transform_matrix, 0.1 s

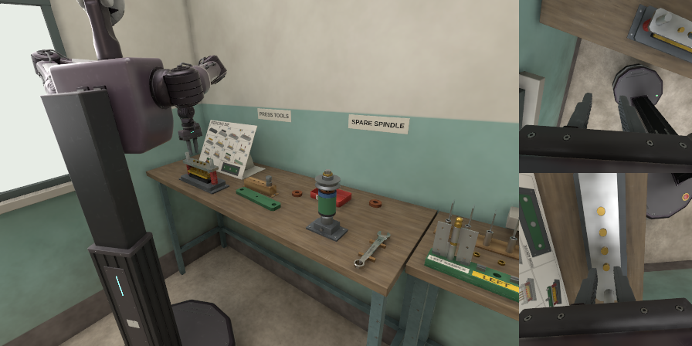R 511 42 173, 1 -1 -100, -87 50 -1, 23. L 441 273 315, 0 -1 -100, -27 -96 1, 38. Base. Camera -684 -657 561, 89 26 -37, 25 -97 -8
right matrix: -0.495 -0.869 0.005 0.511 -0.869 0.495 -0.008 0.042 0.005 -0.009 -1.000 0.173; gripper: 0.023
left matrix: 0.964 -0.267 -0.001 0.441 -0.267 -0.964 -0.006 0.273 0.000 0.006 -1.000 0.315; gripper: 0.038
base: 0.000 0.000 0.000

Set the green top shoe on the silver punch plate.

right matrix: -0.503 -0.864 0.012 0.494 -0.864 0.503 -0.013 0.006 0.005 -0.017 -1.000 0.202; gripper: 0.063
left matrix: 0.964 -0.267 0.000 0.441 -0.267 -0.964 -0.005 0.273 0.001 0.005 -1.000 0.316
